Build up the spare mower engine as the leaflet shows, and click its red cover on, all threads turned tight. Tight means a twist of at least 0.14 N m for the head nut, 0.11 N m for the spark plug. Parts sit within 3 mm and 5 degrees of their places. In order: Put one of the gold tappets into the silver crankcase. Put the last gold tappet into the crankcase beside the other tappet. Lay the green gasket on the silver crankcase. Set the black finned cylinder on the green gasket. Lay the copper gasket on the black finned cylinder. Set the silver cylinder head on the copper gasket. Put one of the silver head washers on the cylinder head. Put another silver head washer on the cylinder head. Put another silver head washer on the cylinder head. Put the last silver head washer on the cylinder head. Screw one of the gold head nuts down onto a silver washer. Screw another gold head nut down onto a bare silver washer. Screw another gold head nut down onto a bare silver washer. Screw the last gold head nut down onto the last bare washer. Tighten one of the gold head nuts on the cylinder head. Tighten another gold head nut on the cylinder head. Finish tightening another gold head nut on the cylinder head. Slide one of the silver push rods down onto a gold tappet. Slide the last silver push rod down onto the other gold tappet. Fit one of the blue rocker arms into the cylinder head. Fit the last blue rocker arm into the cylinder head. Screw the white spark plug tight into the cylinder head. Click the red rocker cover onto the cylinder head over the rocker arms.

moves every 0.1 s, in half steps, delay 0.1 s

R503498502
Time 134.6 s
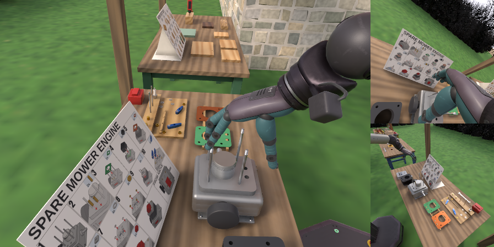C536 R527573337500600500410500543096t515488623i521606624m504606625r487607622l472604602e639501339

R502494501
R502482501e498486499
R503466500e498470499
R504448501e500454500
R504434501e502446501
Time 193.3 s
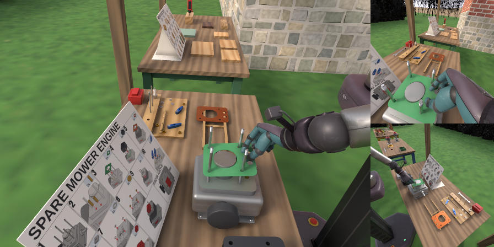C536 R544611378450586504506499600008t515528624i516560626m506544574r490540566l479539560e624512306

Rt500505500
Rt500505500
R502500501t500505500
R502506501t500501499i500499499
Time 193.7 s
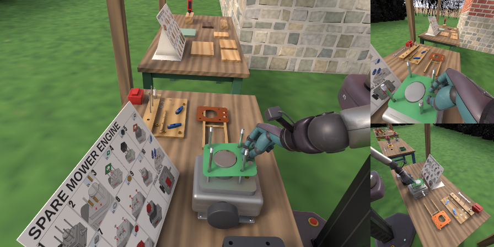C536 R543611379450587504506499600001t515534625i516556626m506544574r490540566l479539560e623513306

R502512501t501507498i501492497m500500499r500500499l500500499
R502516501t500502500i499500500m499500500r500500501l500501500
R500518503r500500501l500501500
R500520503i499504501r500500501l500500501
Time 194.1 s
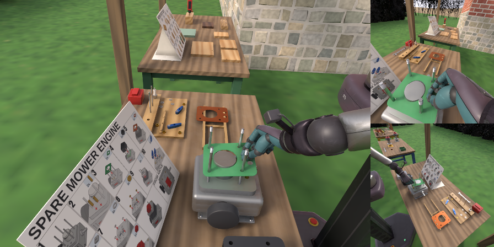C536 R544613378450587504506499600000t515538624i516553625m506544574r490540566l479539559e623514306

R500520503
R502520501i500501500m501500500
R502518501
R502512501
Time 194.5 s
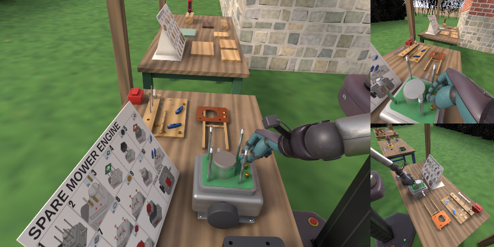C536 R543616378450587504506499600000t515538624i516556625m506544574r490540567l479539560e622517305

hold
hold
hold
R500470503
R500436503
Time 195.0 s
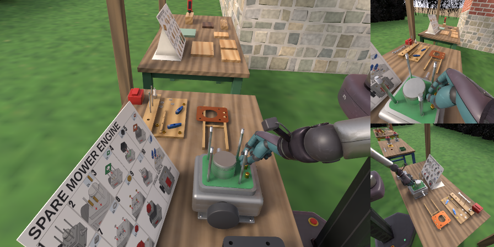C536 R543617378450587504506499600000t515538624i516556625m507544574r490540567l479539560e621518305

R502398501
R502378501
R503384502
R502404504
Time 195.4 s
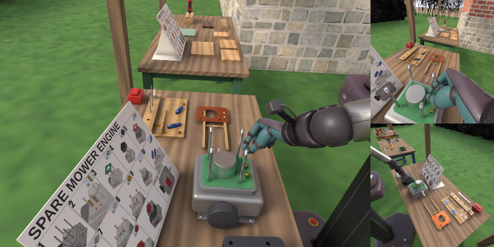C536 R543605378450587504506499600000t515538624i516556625m507544574r490540567l479539560e626508308

R502440504
hold
hold
R500496500500500500500
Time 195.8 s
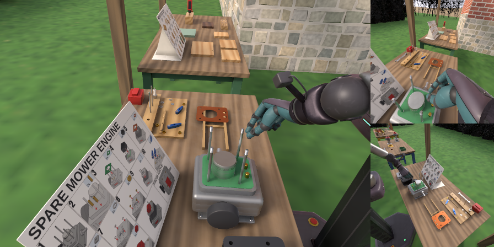C536 R544592379450587504506499600000t515538624i516556625m507544574r490540567l479539560e632500311

hold
hold
hold
R500500503
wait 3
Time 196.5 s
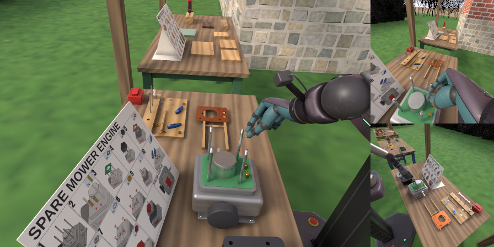C536 R543592378450587504506499600000t515538624i516556625m507544574r490540567l479539560e633499311

hold
R502484501
R502472501
R502472501
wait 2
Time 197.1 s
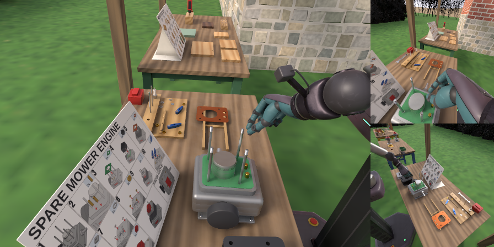C536 R544589378450587504506499600000t515538624i516556625m507544574r490540567l479539560e634498312

hold
hold
B499503500
B498512500
B498525500
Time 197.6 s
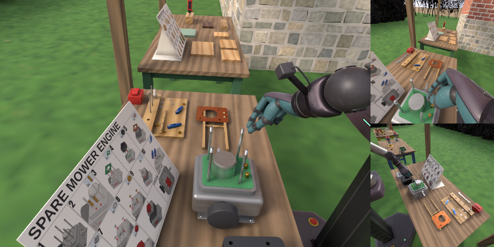C536 R544588378450587504506499600000t515538624i516556625m507544574r490540567l479539560e635497312

B497538501
B496549501
B494556502
B494559502
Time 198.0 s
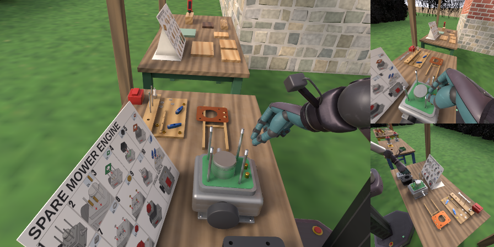C536 R544588364450587504505499600000t515538624i516556625m507544574r490540567l479539560e635497298

B494558501
B495554501
B496547501
B497537501
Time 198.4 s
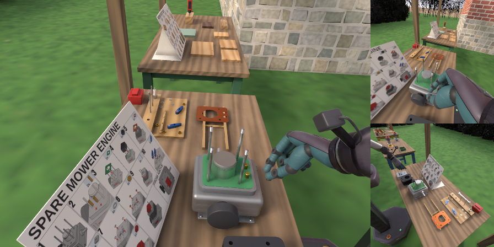C536 R545588338450587504505499600000t515538624i516556625m507544574r490540567l479539560e636497273

B497526500
B498513500
hold
hold
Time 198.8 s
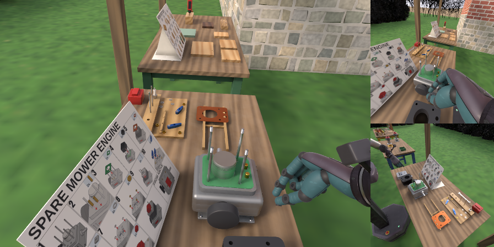C536 R545588326450587504505499600000t515538624i516556625m507544574r490540567l479539560e637497261

hold
hold
hold
hold
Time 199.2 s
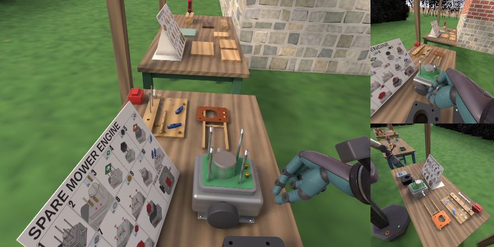C536 R545588327450587504505499600000t515538624i516556625m507544574r490540567l479539560e637497262

hold
hold
Rt500498501i500504502m500500502
Rt499485502i500518503m499502515r500498507l500499501
Rt499468502i502535502m498514536r499504530l502496516
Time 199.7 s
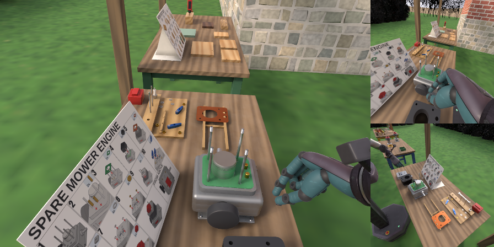C536 R545588326450587504505499600000t515537625i516557626m507544575r490540567l479539560e637497261

Rt500457499i503542498m498545547r497533552l498515541
Rt501464496i505532495m499558534r496558546l494550545
Rm500542514r498561524l492563526
Rm500524501r501533504l493548503
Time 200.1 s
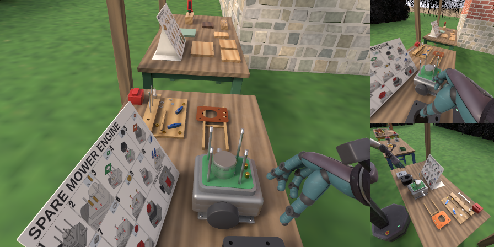C536 R545588326450587504505499600079t515496625i519599626m504582624r487567619l477552602e637497261

Rr501516498l499523494
Rm500506500r500507499l500510495
hold
hold
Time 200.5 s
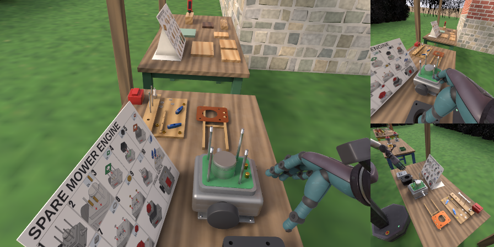C536 R545588326450587504505499600096t515488623i521601626m504605625r487605622l472602604e637497261

hold
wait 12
R503504500498510496500t500510502i500498500m500494500r500494500l500495503
R504508498495518494500t500518502i500491500m500488500r500488500l500490505
R506518495492530490500l500490505
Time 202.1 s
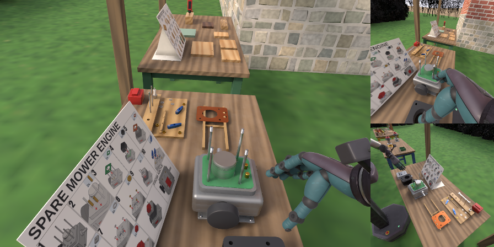C536 R545588326451587504506499600096t515490623i521600626m504605626r487606622l472602603e637497261

R507526493491538489500t500511500i500494499m500489500r500489499l500491504
R509534491490542486500i500494499m500490500r500490500l500496502
R509536491488544486500t500514499i500495500m500495499r500494500
R507538493488544486500t500501500i500498500m500497500r500496500l500499500
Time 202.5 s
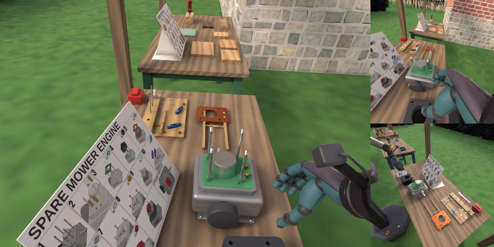C536 R547593325458590509527503596066t515507624i521589626m504589625r487589622l472590609e631499260

R507538493485544487500t500498500i500499500m500499500
R507540493484544488500
R509540494484544488500
R509540494484544491500i500499500
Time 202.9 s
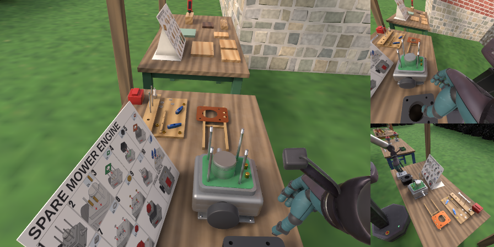C536 R548600324467594511550507586064t515508624i521587626m504587625r487587621l472589609e621501260

R509540494484542491500
R510540492483542493500
R510540492482542495500
R511540495482542495500
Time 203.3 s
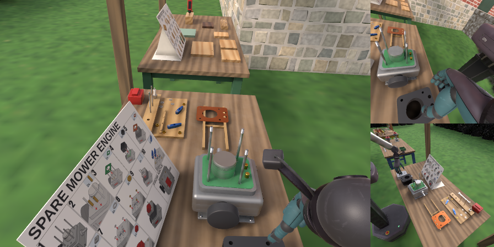C536 R550606322474596510570512571064t515508624i521586626m504587625r487587621l472589609e610502262

R511542495482542497500
R511542495482540497500
R510542492481540499500
R511540495481540499500
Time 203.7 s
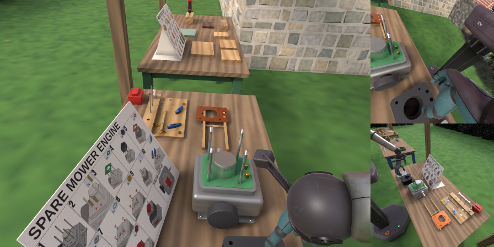C536 R551613321477597507584516551064t515508624i521586626m504587625r487587621l472589609e601504265

R511540495481540499500
R512542496482540502500
R513542495483540503500
R513542495483538503500
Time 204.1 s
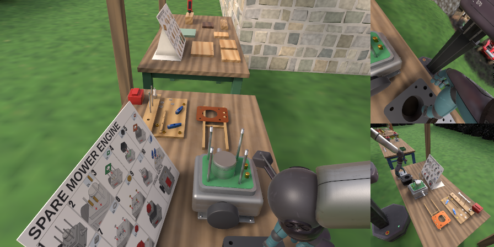C536 R553620320478598502593520530064t515508624i521586626m504587625r487587621l472589609e592505269

R511540495485534504500
R507540497488526504500
R506538499493516503500
R504528501
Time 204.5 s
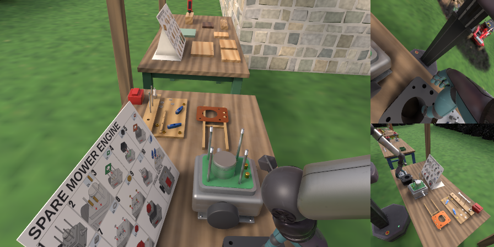C536 R554627319476597498597524511064t515508624i521586626m504587625r487587621l472589609e585506272

hold
hold
hold
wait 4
R502516501499500502500e495516497
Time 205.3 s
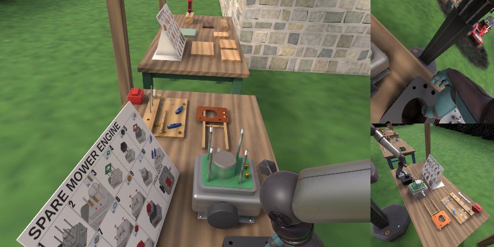C536 R554630319476597498597524509064t515508624i521586626m504587625r487587621l472589609e583508273

R502534501e488530496
R502550501e480542498
R503552502e478542499
R503544502e483534500
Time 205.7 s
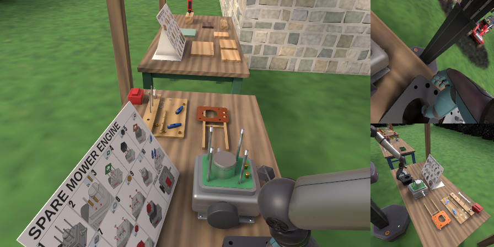C536 R554635318476597498597524508064t515508624i521586626m504587625r487587621l472589609e581512273

R503532502
R502518501
hold
R502502501
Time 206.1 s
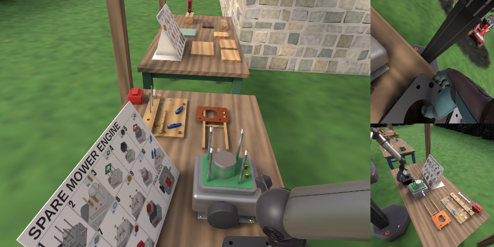C536 R554640319476597498597524508064t515508624i521586626m504587625r487587621l472589609e579516273

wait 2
Rt500505500i500496500m500495500r500495500l500494500
hold
Rt500505500m500495500r500495500l500495500
Rt500504500i500496500m500495500r500495500l500495500
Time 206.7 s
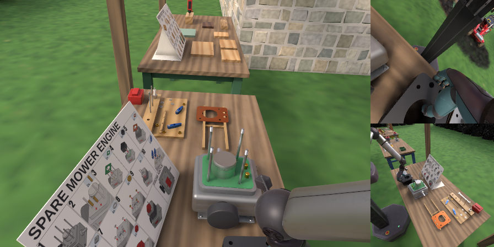C536 R554641319476597498597524508057t515511624i521583626m504583625r487583621l472584609e579517273

Rt500504500i500496500m500495500r500495500l500494500
Rt500504500i500501500m500495500r500495500
Rt500504500i500501500m499500500r500495500l500495500
Rt500504500m500501500r500495500l500494500
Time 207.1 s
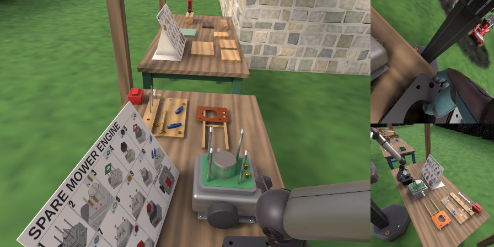C536 R555641319476597498597524508050t515515624i521581626m504580626r487578622l472578609e579517273

Rt500504500r501500500
Rt500504500r500501500l500495500
Rt500508499i500496499m500497499r500498500l500505500
Rt502528492i500485498m500491498r500496499
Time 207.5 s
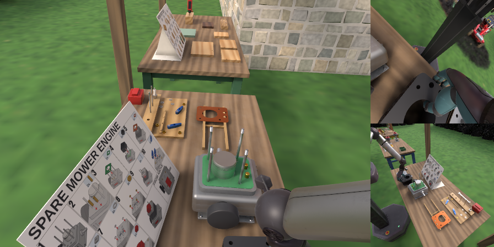C536 R554641319476597498597524509047t516519624i521582626m504581626r487578622l472572609e579517273

Rt505545481i500474495m500485496r501493499
Rt506549476i500471494m500483496r501491498
R503494502t506550475i499470492m500481495l500496500
R503486502i499469492
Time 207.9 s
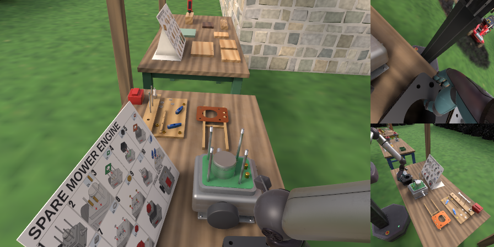C536 R554641318476597498597524509042t516522624i521580625m504579625r488577622l472577609e579517273

R503472502
R503454502t505550474l500499500
R502450501l500501500
hold
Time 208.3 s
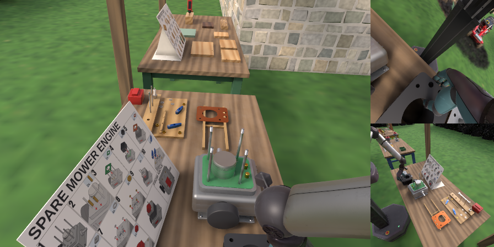C536 R554637319477597498597523509042t518522624i520580625m503579625r488576621l472573609e579515273

R502468501
hold
hold
hold
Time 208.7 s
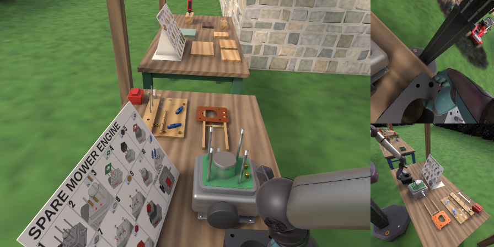C536 R554634318477597498597523508042t518522624i520580625m503579625r488576621l472574609e581511273

R503464502
R502434504t502550474m501482495l500499500e530458499
R501396506
R501374508
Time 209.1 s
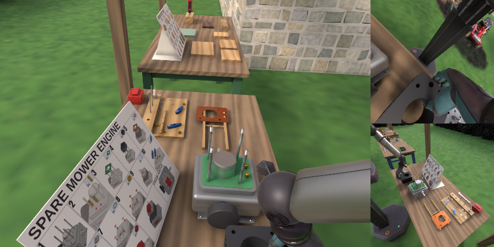C536 R554628319477597498597523508042t518522624i520580625m504579625r488576621l472574609e582509273

R501360513
R501354520501500506500t501550474l500501500
R499352529e560420525
R496354537e555426529
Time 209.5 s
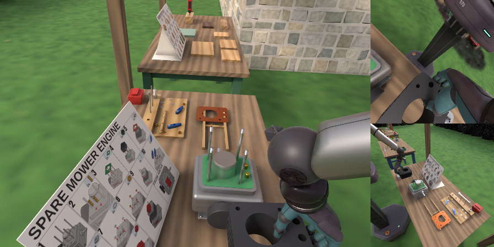C536 R554607321477597498597523509042t517522624i520580625m504579625r488576621l472574609e591495275

R494360550501502506500e546434535
R492368563e533440543
R489380582l500499500e515450548
R487398598e496460551
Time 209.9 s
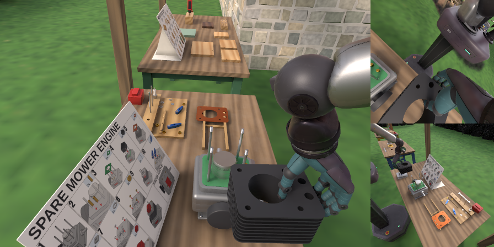C536 R553586328477597498597524508042t516522624i520580625m504579625r488576621l472574609e598484280

R484424616503502507500e470476553
R481450628e450488553
R479472637505502506500e434500556
R480486640e425508562
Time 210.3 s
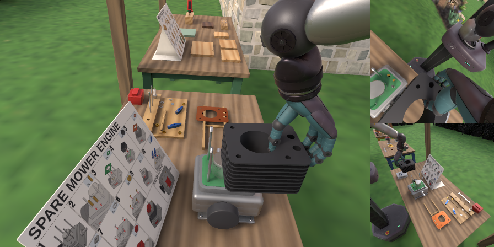C536 R549576346476597498597524507042t516522624i520580625m504579625r488576621l473574609e595479288

R480496640e421514567
R482502637503502507500e422520570
R485512619e430522565
R489524592503502507500e440524553
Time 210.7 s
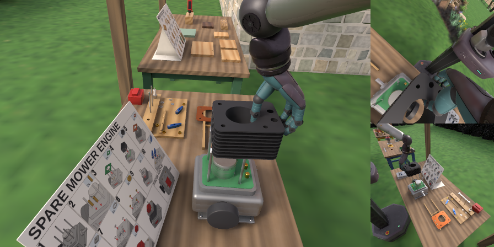C536 R546576369475597500597525507042t516522624i520580625m504579625r488576621l473574609e581482298

R494528557e459520534
R499526526e476516517
R501514508e490508508
Re499502502
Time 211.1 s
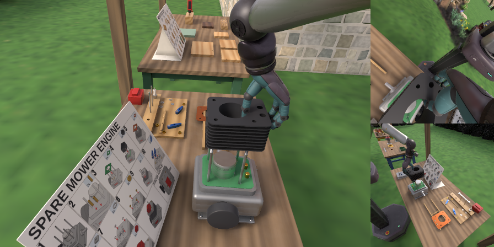C536 R544582378475597501597525506042t516522624i520580625m504579625r488576621l473574609e572486305

R504496501
R503492502
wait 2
Rt501550474l500501500
R503492502501500506500
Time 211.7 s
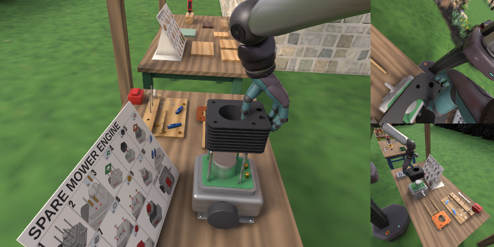C536 R544583378475597501597525506042t516522624i520580625m504579625r488576621l473574609e572487305

R502490501
hold
R502490501t504550474l500498500
hold
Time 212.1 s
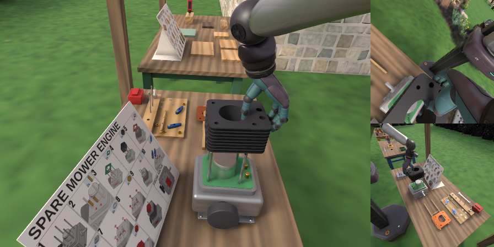C536 R544583378474597502596526507042t514522624i520580625m504579625r487577621l473575609e572487305

hold
Rl500501500
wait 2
R503492502499502504500l500498500
R503492502499504504500
R505492503499506504500
R505494503499506504500l500501500
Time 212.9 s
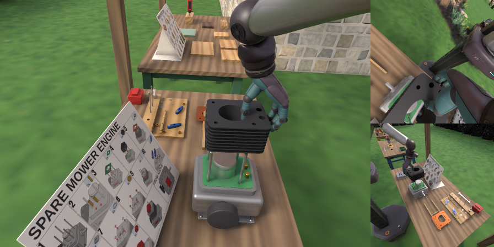C536 R544583378474597502596526505042t514522624i520580625m504579625r487577621l472574609e572487305

R505494503497506505500
R505494503497506505500
R503492502t505550474m501481495l500498500
hold
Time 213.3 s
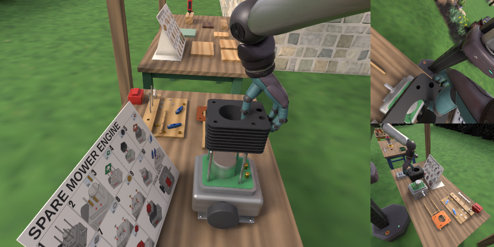C536 R544583379474596501596526502042t514522624i520580625m504579625r487577621l472575609e571487306

hold
Rl500501500
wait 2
R503494500502500504500m501481495r500492499l500499500
R503496500
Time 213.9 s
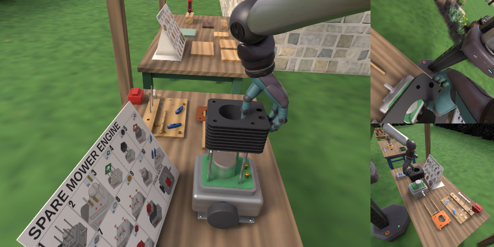C536 R544583379474596501596526501042t515522624i520580625m504579625r487577621l472575609e571487306

R503500500
R504502501500500503500
hold
R503496502
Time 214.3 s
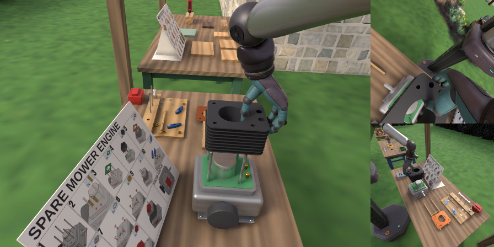C536 R544584378474597502597526501042t515522624i520580625m504579625r487577621l472574609e570487306

hold
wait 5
R504500501
R504512501
R504530501
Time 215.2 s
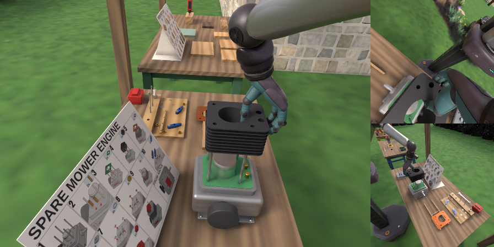C536 R544585378474597502597526501042t515523624i520580625m504579625r487577621l472574609e570488306

R502544501
R502554501
R503560502
R504560501
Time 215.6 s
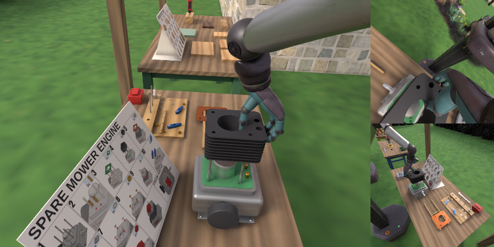C536 R544592378474597502597526501042t515522624i520580625m504579625r487577621l472574609e567491307

R504562501
R503562502
R503560500
R502556501
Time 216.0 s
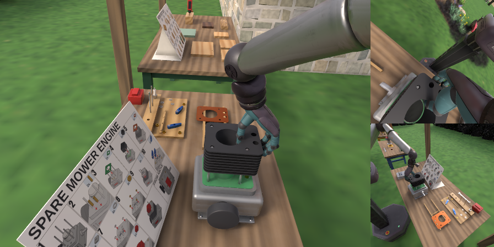C536 R544604379474597502597526501042t515522624i520580625m504579625r487577621l472574609e562497308

R502548501
R504534501
R504520501
R504506501
